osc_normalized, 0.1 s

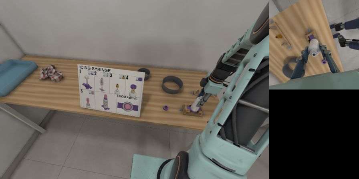R 451 -184 129, 0 0 -100, -99 17 0, 44. Base. Camera -3 146 699, 65 9 -76, 14 -99 0

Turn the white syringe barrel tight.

[0.000, 0.000, 0.000, -0.001, -0.006, -0.330, 0.50, 0.000, 0.000, 0.000]
